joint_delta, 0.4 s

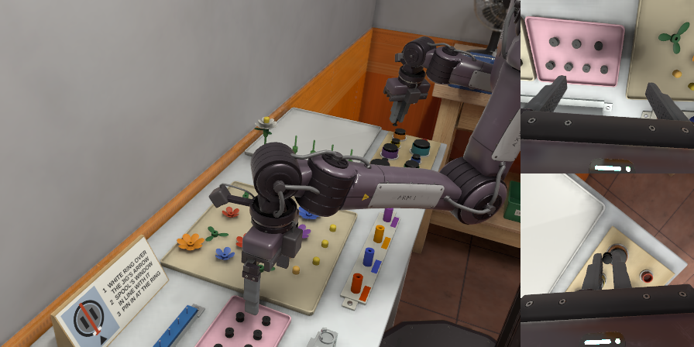R joints -26 9 4 125 22 -92 28, 343 -323 78, 13 -15 -98, -76 -65 0, 13. L joints 7 1 45 101 -14 -107 -31, 380 481 92, 0 0 -100, 0 -100 0, 110. Torso joints 794. Base. Camera 149 1059 662, 35 -79 -51, -90 -43 5

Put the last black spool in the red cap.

R409550471552575502655497 L500500500499500500500500
